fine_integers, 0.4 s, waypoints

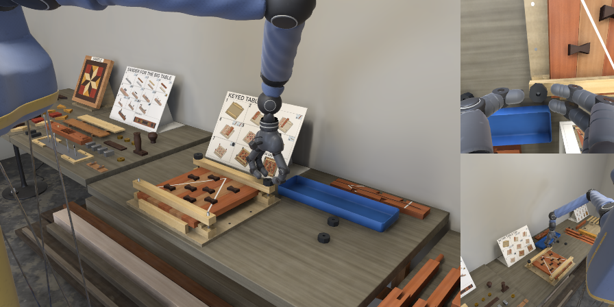R 506 -674 99, -1 0 -100, 54 84 0, 43, tips 0 -34 159, 15 32 160, -15 32 161. Base. Camera -776 -993 724, 88 31 -37, 32 -95 -2
50630,-67404,9938,-8827,-30087,18,4271,0,-3353,15864,1517,3184,16027,-1517,3153,16051,0,0,0

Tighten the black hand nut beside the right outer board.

50602,-67387,8703,-8967,-30082,119,1749,0,-2053,15864,1517,1984,16027,-1517,1853,16051,5,-6,2
